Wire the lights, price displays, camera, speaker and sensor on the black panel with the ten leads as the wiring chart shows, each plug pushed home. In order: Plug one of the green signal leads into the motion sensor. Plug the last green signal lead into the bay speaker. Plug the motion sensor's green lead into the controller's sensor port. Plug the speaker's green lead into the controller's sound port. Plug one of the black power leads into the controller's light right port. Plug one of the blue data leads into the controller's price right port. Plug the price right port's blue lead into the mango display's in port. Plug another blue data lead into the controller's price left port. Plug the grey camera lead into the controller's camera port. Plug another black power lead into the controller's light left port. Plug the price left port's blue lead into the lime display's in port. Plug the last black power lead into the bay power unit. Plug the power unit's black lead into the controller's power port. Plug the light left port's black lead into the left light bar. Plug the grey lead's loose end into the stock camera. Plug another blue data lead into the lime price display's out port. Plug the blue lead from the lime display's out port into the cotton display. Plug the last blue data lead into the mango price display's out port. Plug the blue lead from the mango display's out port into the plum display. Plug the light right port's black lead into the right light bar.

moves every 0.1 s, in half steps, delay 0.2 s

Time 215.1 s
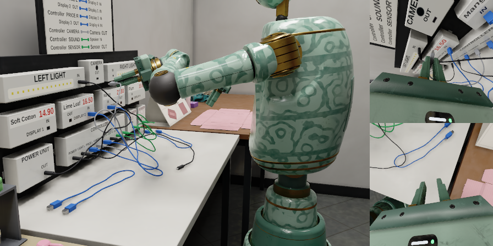C512 R527575660450586488476500597027e619559670 L440538556406529480524595522009e486534494

L480498536478472518500e520518588
L477502534479474514500e522510582
L477504528479476510500e523498577
L480506520481480506500e520492562
L485508515486484503500
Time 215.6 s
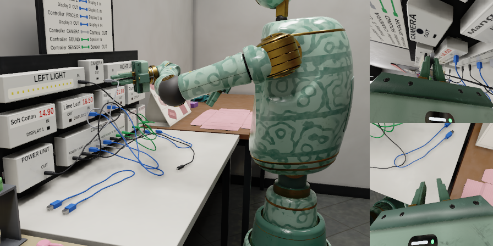C512 R527575660450586488476500597027e619559670 L435537566412506453503600507009e490539518

L489506507492492501500
hold
hold
hold
hold
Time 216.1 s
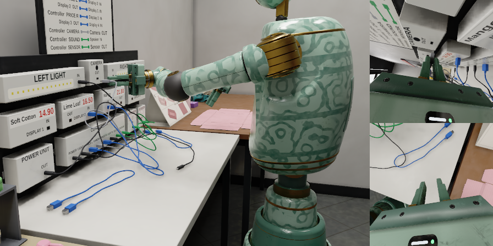C512 R527575660450586488476500597027e619559670 L432538569417499445500600499009e494537528

L500500500
L496496502
L493492505
L493492507
L493492505
L493494505
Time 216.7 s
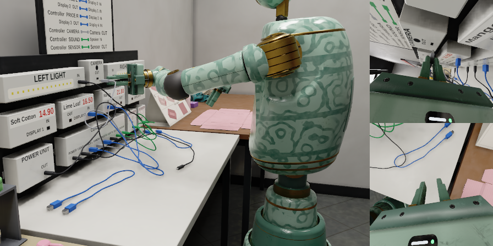C512 R527575660450586488476500597027e619559670 L431537570417499445500600499009e494536529

L493494505502502498500
L491496505
L490496503
L490498503
L490498503
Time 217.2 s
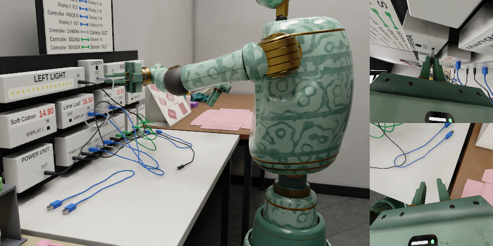C512 R527575660450586488476500597027e619559670 L429536571416501445501600500009e494533531

L484500502
L480500504
L476500504
L472500503
L494502497500502500500
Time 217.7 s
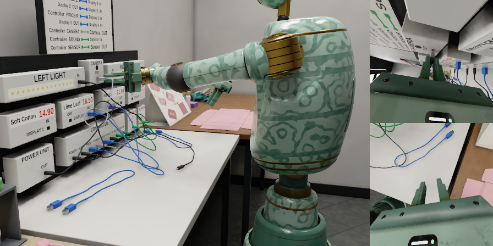C512 R528575659450586488476500597027e619559670 L428536572418501443501600500009e495531534

hold
L494502495
hold
hold
hold
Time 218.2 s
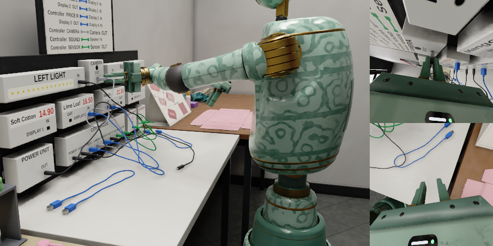C512 R527575660450586488476500597027e619559670 L428536573417501444501600500009e495531534

L508506481498506502500
L519512466
L517508471500504502500
L509500489
hold
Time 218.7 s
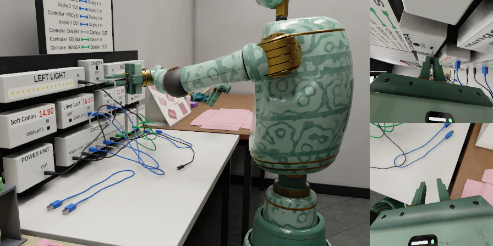C512 R526575660450586488476500597027e619559670 L429538569415500447501600499009e493535527

hold
hold
hold
L502498498
L504498498
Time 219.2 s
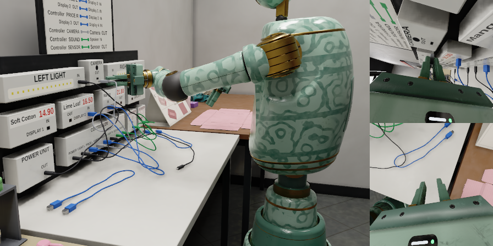C512 R527575660450586488476500597027e619559670 L430538568415500447500600499009e493537526

hold
hold
hold
hold
L500498502500498500500
L498496504
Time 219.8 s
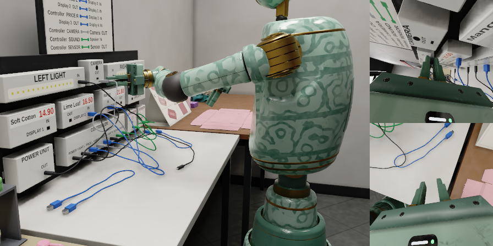C512 R527575660450586488476500597027e619559670 L431538568415500447500600499009e493537525

L497494508
L497494508
L497494510
L495494510500498500500
L495494508
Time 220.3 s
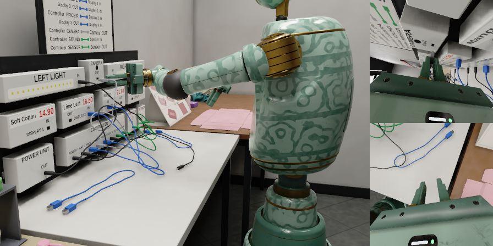C512 R527575660450586488476500597027e619559670 L430537570416500446500600499009e493535528

L495496506
L495496506
L494496503
L492498503
L490500503
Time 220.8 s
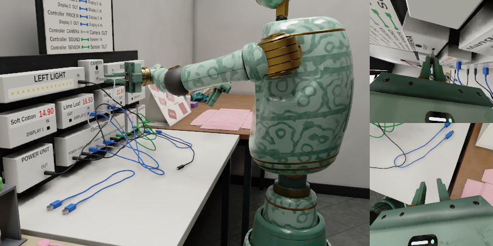C512 R527575660450586488476500597027e619559670 L429536571416500445500600499009e494533531

L490500503500500498500
L486500503
L480500504
L476500504
L494504501500500500500
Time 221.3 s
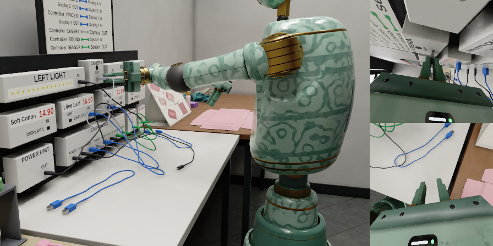C512 R527575659450586488476500597027e619559670 L428536572418501443501600499009e495531534

L494502497500504500500
hold
hold
hold
hold
